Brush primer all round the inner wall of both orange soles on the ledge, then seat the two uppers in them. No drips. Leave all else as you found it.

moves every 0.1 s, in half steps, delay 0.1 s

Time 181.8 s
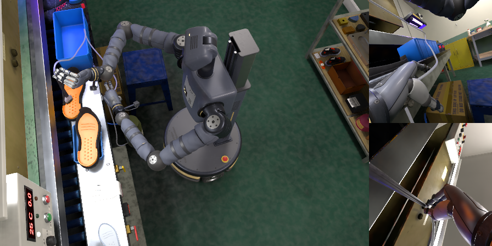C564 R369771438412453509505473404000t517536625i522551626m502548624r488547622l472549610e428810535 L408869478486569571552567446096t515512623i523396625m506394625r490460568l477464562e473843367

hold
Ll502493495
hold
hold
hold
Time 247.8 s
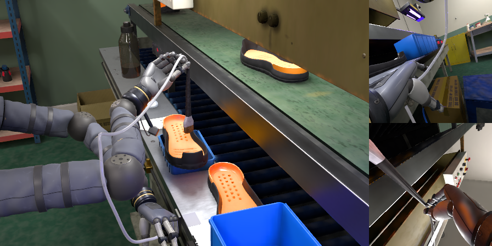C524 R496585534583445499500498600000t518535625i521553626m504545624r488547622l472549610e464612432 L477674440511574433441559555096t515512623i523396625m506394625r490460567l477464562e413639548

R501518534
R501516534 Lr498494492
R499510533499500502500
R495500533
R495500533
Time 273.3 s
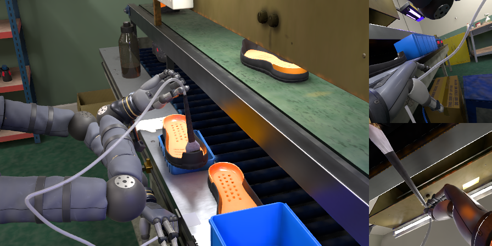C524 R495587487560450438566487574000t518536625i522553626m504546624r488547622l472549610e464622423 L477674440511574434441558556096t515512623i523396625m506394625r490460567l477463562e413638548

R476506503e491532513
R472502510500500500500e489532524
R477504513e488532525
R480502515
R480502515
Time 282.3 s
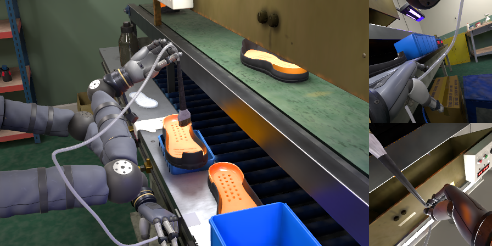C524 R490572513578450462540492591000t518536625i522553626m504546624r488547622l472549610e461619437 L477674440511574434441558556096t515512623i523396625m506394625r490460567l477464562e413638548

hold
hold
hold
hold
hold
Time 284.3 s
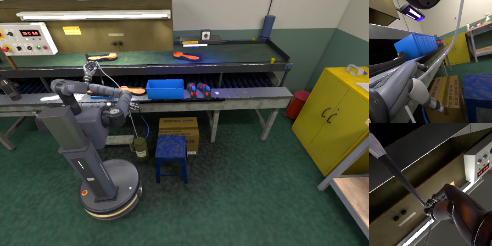C543 R311666611558450564423492563000t518536625i522553626m504546624r488547622l472549610e377713563 L378768579567574493430558458096t515512623i523396625m506394625r490460567l477463562e257732547

hold
hold
hold
hold
hold
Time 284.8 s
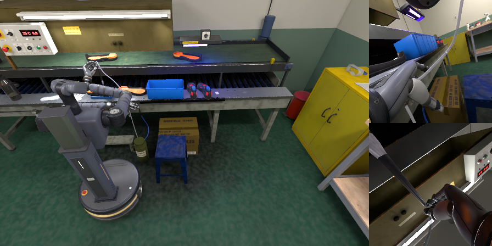C543 R311666611558450564423492563000t518536625i522553626m504546624r488547622l472549610e377713563 L378768579567574493430558458096t515512623i523396625m506394625r490460567l477463562e257732547

hold
hold
hold
hold
Lr498494493
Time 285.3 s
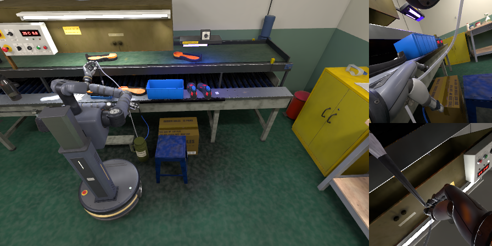C543 R311666611558450564423492563000t518536625i522553626m504546624r488547622l472549610e377713563 L378768579566574493430558458096t515512623i523396625m506394625r490460567l477463562e257732547

hold
hold
Ll502494493
hold
hold
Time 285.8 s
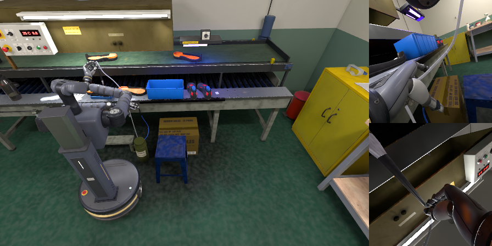C543 R311666611558450564423492563000t518536625i522553626m504546624r488547622l472549610e377713563 L378768579566574493430558458096t515512623i523396625m506394625r490460567l477463562e257732547

hold
hold
hold
hold
hold
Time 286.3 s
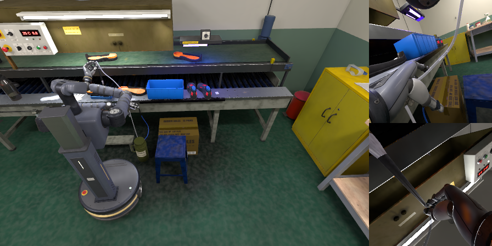C543 R311666611558450564423492563000t518536625i522553626m504546624r488547622l472549610e377713563 L378768579567574493430558458096t515512623i523396625m506394625r490460567l477463562e257732547

hold
Lr497495493
hold
hold
Lr500500499l501499499
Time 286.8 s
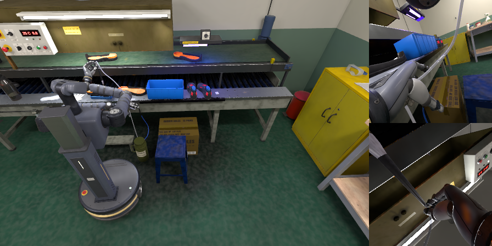C543 R311666611558450564423492563000t518536625i522553626m504546624r488547622l472549610e377713563 L378768579567574492430558458096t515512623i523396625m506394625r490460567l477464562e257732547

Ll500499499
Li500498499r500501505l501499500
Li499498499m499500500r499496527l503501512
Li498498499m498500500r497468550l500484538
Lr498444547l495451544
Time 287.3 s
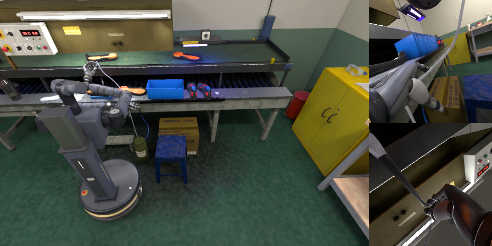C543 R311666611558450564423492563000t518536625i522553626m504546624r488547622l472549610e377713563 L378767579567574493431558457096t515512623i523398625m506394625r490462584l477465570e257731547

Lr498437526l494434526
Lr500464505l496441499
Lr500482498l499467488
Lr500493499l500479485
L503508505
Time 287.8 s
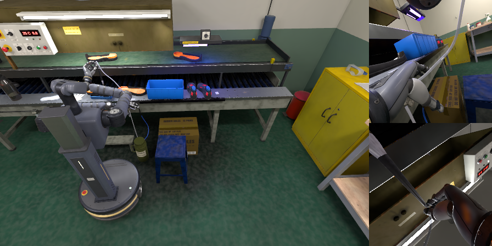C543 R311666611558450564423492563000t518536625i522553626m504546624r488547622l472549610e377713563 L378767579567574492431558457096t515512623i521398625m504394625r487397622l473395602e257731547

R523502501498502499500 L501502504
R549502498499504502500 L497496501
R577500492498506506500 L494484500l499497497
R591500487497506508500 L491472497l499499499
R599500483499508508500e575510492 L480462495499502496500l499500500
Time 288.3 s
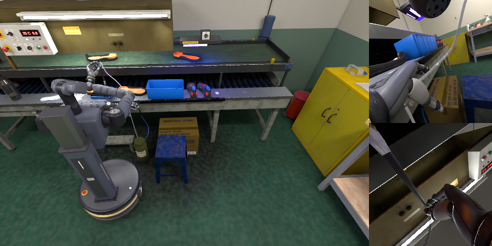C543 R324666610561452563425491565000t518536625i522553626m504546624r488547622l472549610e388716563 L378765578567574490430557457096t515512623i521398625m504394625r487393622l473387596e255728548

R601500482499508508500e576504488 L474460495503502492500l499501500
R598506485497508514500e571512484 L468460495506500489500l499504503
R593518487497508520500e561522481 L466458495508500488500l499506504
R579530491499508529500 L461462495508502490500
R561536493497506535500 L459468497504504493500
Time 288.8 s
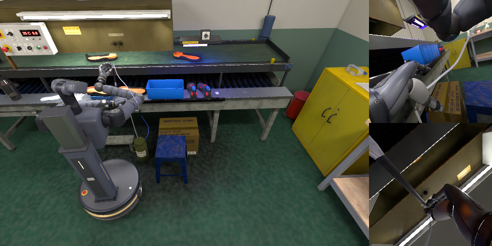C543 R351669605571462560431482570000t518536625i522553626m504546624r488547622l472549610e405720558 L370754578572569494435565460096t515512623i521398625m504394625r487393622l472396602e244729545

R553538495496504537500 L457474496501506496500
R550536496498504537500 L455480495501508498500
R552536497498506537500 L455484495500510500500e467498487
R552538497496504537500 L455486495497510501500
R552538497496504537500e521526482 L454486497497510501500
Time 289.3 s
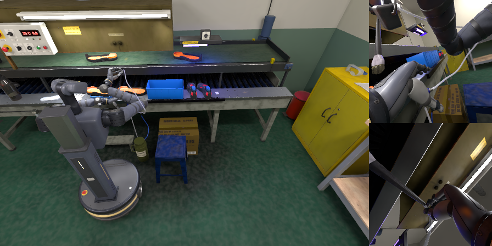C543 R364679604581488557443463573000t518536625i522552626m504546624r488547622l472549610e409728555 L359748576573567491434567465096t515512623i521397625m504394625r487393622l472398604e236730541

R553536495497504535500 L455488495499510502500
R553536495499504535500 L455488495499510502500
R552540497498506537500 L455488495497508501500
R548542495496506537500 L455486495497508501500e477508482
R544546494497508535500 L453486495499510502500
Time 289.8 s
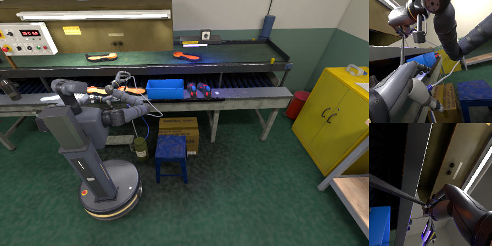C543 R379691603582518554461448576000t518536625i522552626m504546624r488547622l472549610e415736548 L347745575571568484431565470096t515512623i521397625m504394625r487393622l472398604e228729537

R539552492499510535500 L453488497499510502500
R535554491499510535500 L454488497497510501500
R535554491499512534500m501492495e495546471 L455488495497510501500
R535556491499512534500e478560465 L455488495499510502500
R533556490497512535500e460572461 L455486495499510502500
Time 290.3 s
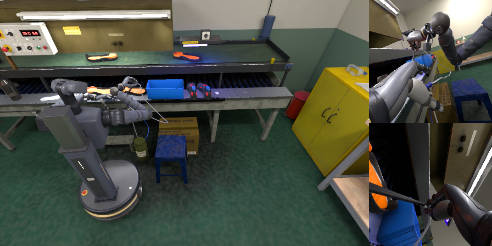C543 R390706600575546547487441579000t518536625i522552626m505547625r488547622l472549610e417747540 L334741574568569477427564475096t515512623i521397625m504394625r487393622l472398604e222729533

R533556490497512533500e453570457 L454486497497508501500e486504487
R530550491499510529500e467554461 L461488497497508501500e489508488
R525540494499508523500e486532472 L468492495499506502500
R514522496499506515500e496514486 L482494498500504500500
hold
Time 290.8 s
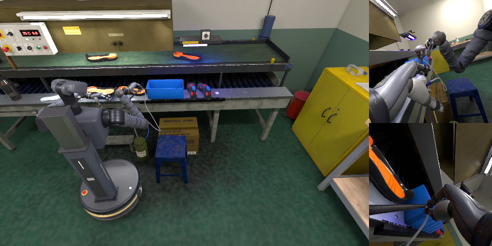C543 R398721598563567539511442581000t519536625i522551626m508550626r488547622l472549610e409763530 L322738573565570471425563480096t515512623i521397625m504394625r487393622l472398603e218729529

R500500500
hold
hold
hold
hold
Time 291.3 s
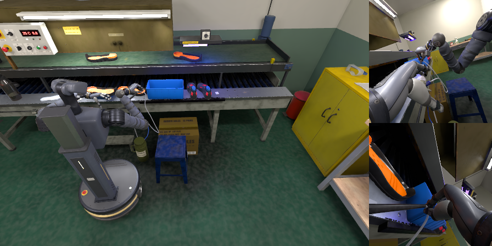C543 R399723597561569539514442580000t519536625i522551626m508550626r488547622l472549610e409763529 L322738573565570470425563481096t515512623i521397625m504394625r487393622l472398603e218729529

hold
hold
hold
hold
hold
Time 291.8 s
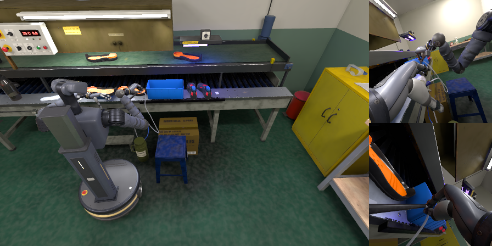C543 R399723597561569539514442580000t519536625i522551626m508550626r488547622l472549610e409763529 L322738573565570470425563481096t515512623i521397625m504394625r487393622l472398603e218729529

hold
hold
hold
hold
hold
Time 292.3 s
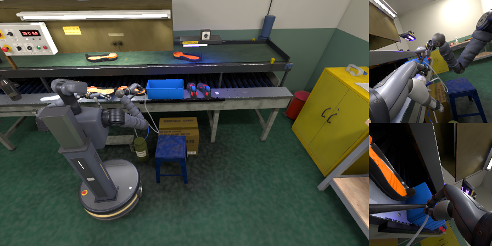C543 R399723597561569539514442580000t519536625i522551626m508550626r488547622l472549610e409763529 L322738573565570470425563481096t515512623i521396625m504394625r487393622l472397603e218729529

hold
hold
hold
hold
hold
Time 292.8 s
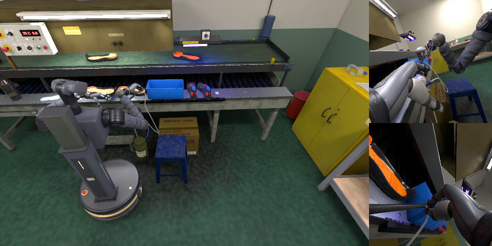C543 R398723597561569539514442580000t519536625i522551626m508550626r488547622l472549610e409763529 L322738573565570470425563481096t515512623i521396625m504394625r487393622l472397603e218729529

hold
hold
hold
hold
hold
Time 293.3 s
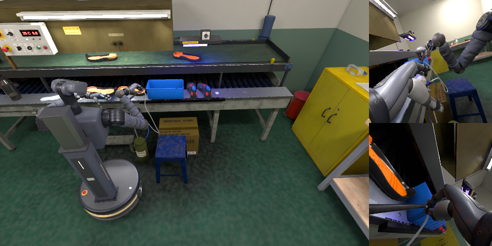C543 R398723597561569539514442580000t519536625i522551626m508550626r488547622l472549610e409763529 L322738573565570470425563481096t515512623i521396625m504394625r487393622l472397603e218729529

Ll500499499
hold
hold
hold
hold
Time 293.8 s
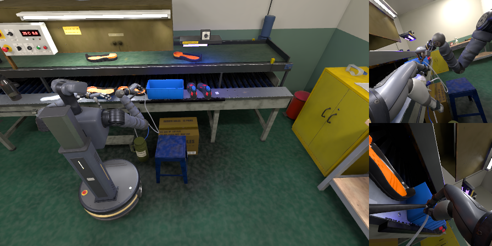C543 R398723597561569539514442580000t519536625i522551626m508550626r488547622l472549610e409763529 L322738573565570470425563481096t515512623i521396625m504394625r487393622l473399604e218729529

hold
hold
hold
hold
hold
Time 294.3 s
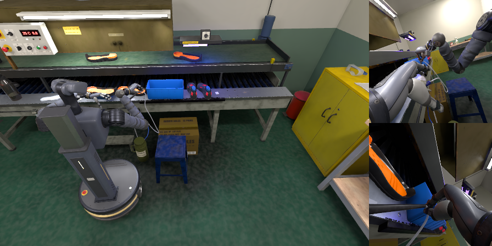C543 R398723597561569539514442580000t519536625i522551626m508550626r488547622l472549610e409763529 L322738573565570470425563481096t515512623i521396625m504394625r487393622l473399604e218729529

hold
hold
hold
hold
hold
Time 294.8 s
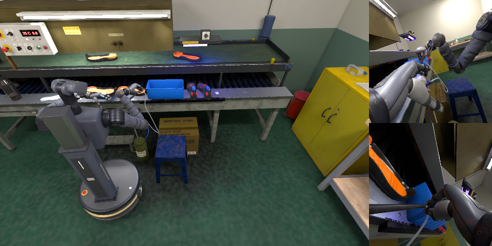C543 R398723597561569539514442580000t519536625i522551626m508550626r488547622l472549610e409763529 L322738573565570470425563481096t515512623i521396625m504394625r487393622l473399604e218729529

hold
hold
hold
hold
hold
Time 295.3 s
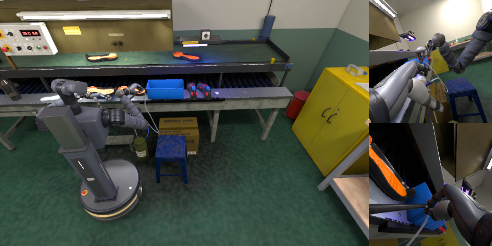C543 R398723597561569539514442580000t519536625i522551626m508550626r488547622l472549610e409763529 L322738573565570470425563481096t515512623i521396625m504394625r487393622l473399604e218729529

hold
hold
hold
hold
hold
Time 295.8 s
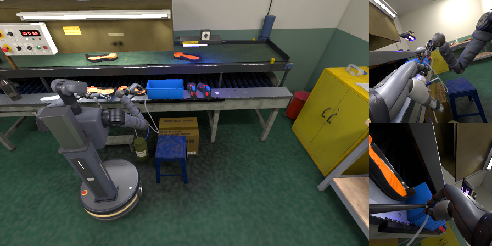C543 R398723597561569539514442580000t519536625i522551626m508550626r488547622l472549610e409763529 L322738573565570470425563481096t515512623i521396625m504394625r487393622l473398604e218729529

hold
hold
hold
hold
hold
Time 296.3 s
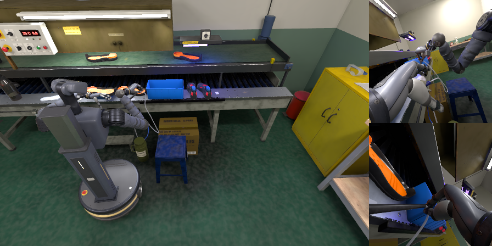C543 R398723597561569539514442580000t519536625i522551626m508550626r488547622l472549610e409763529 L322738573565570470425563481096t515512623i521396625m504394625r487393622l473398604e218729529

hold
hold
hold
hold
hold
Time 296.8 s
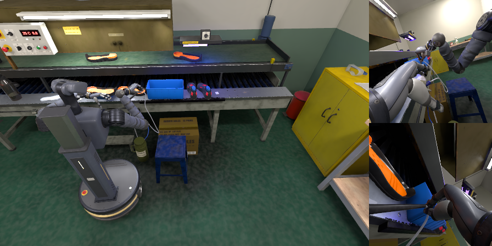C543 R399723597561569539514442580000t519536625i522551626m508550626r488547622l472549610e409763529 L322738573565570470425563481096t515512623i521396625m504394625r487393622l473398604e218729529

hold
hold
hold
hold
hold
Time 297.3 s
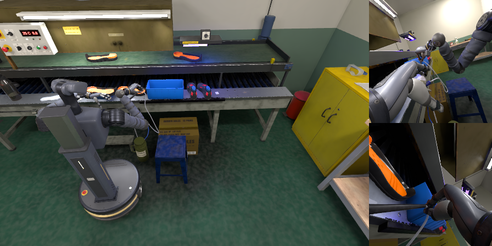C543 R399723597561569539514442580000t519536625i522551626m508550626r488547622l472549610e409763529 L322738573565570470425563481096t515512623i521396625m504394625r487393622l473398603e218729529

hold
hold
hold
hold
hold
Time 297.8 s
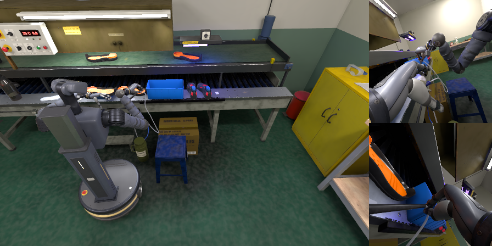C543 R399723597561569539514442580000t519536625i522551626m508550626r488547622l472549610e409763529 L322738573565570470425563481096t515512623i521396625m504394625r487393622l473398603e218729529

hold
hold
hold
hold
hold
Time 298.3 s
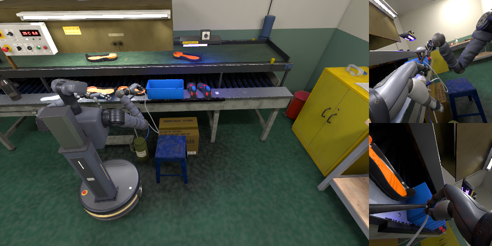C543 R399723597561569539514442580000t519536625i522551626m508550626r488547622l472549610e409763529 L322738573565570470425563481096t515512623i521396625m504394625r487393622l473397603e218729529

R500482500 L490490505496492505500
R500464500e477490524 L479478512493484508500
R500448500e453492533 L471466518490478511500
R498444499e453484539 L466460520487474513500
R497450503506508502500 L463456521487474514500
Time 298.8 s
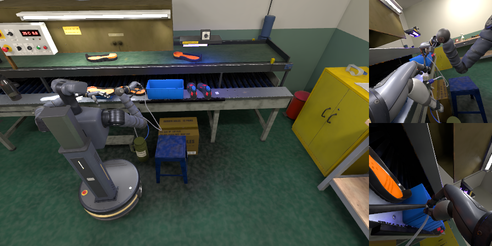C543 R399717597561569539514442580000t519536625i522551626m508550626r488547622l472549610e403762534 L318734575564572473424557470096t515512623i521396625m504394625r487393622l472397603e213724528

R497462508511518504500 L465458522487472514500
R495482513515524507500 L465458522487472514500
R495504515516528510500 L465458522487472514500
R497526514516528514500 L465458522487472514500
R501542511513524517500 L465458522487472514500
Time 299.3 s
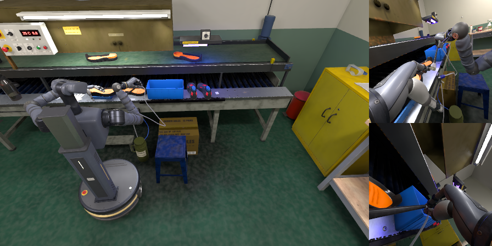C543 R398710599564569535530436571000t519536625i521551626m508550626r488547622l472549610e396758540 L308722582560577480428541444096t515512623i521396625m504394625r487393622l472397603e206708524

R507552504508516520500 L468464525487472514500e491442489
R510556497504510520500 L471470530487472514500e498442493
R511558493500504519500 L474476538487472514500
R510558495498502518500 L478484545487472514500
R510556495498502518500e501524466 L482492553487472514500
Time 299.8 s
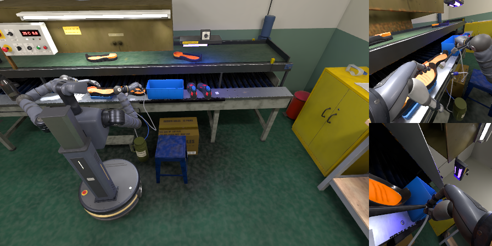C543 R400726600555578530552440561000t519536625i521551626m508550626r488547622l472549610e392767532 L299713591553583486444522420096t515512623i521396625m504394625r487393622l472397603e206691522

R511556493498502518500e501524465 L485498556487472514500
R511552493500502519500e499522466 L487500557487472514500
R508548494500502519500 L487500557487472514500
R508540496500500519500 L487500557487472514500
R505532497498500518500 L488500555489472515500
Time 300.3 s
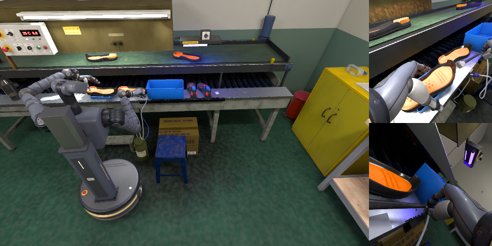C543 R402741598541587529562450561000t519536625i521551626m508550626r488547622l472549610e391773523 L294713607545588487466504406096t515512623i521396625m504394625r487393622l472397603e215681529

R503524499499500515500 L490500547491476514500
R502520501501500511500 L492500537492482510500
R502516501500500506500 L495500521
R501510503 L497502508499498502500e508490503
L499502502
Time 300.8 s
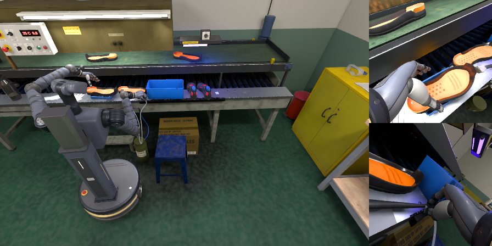C543 R402745598532590530567456560000t518536625i522551626m508551625r488547622l472549610e390774521 L292713616539591488481495402096t515512623i521396625m504394625r487393622l472397603e221678533

hold
hold
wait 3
L503502503
hold
hold
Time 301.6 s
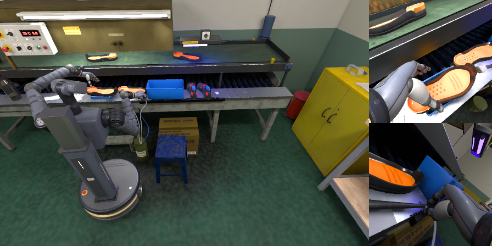C543 R402745598532590529567457560000t518536625i522551626m508551625r488547622l472549610e390774521 L292713617539591488482495402096t515512623i521396625m504394625r487393622l472397603e222677533

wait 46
R500508500t502539480
R498506499t501532486i497482492m497491496r499503500l500503500
R498506499t498514494i499500499m497500498r499511501l499511501
R498504499t497497499i499509499m497510500r500515500l499517501
R497502497t498493499i499514500m498514501r500511500l500512500
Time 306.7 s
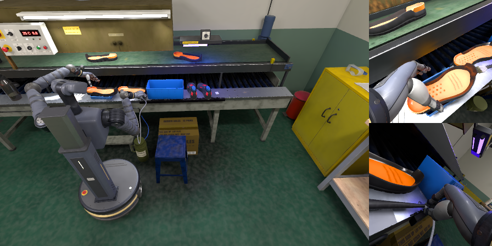C543 R402745598532590529567457560001t517536625i522553626m506551624r487553622l472556610e390774521 L292713617539591488482495402096t515512623i521396625m504394625r487393622l472397603e222677533

R497498497t498492500i499512499m498514502r501508499l501504499
R497496497t498491500i499507499l501503499
R497494497t499493500i500500499m500501500r500503500
R495488496t499494500i500498500
R492478493t500498501
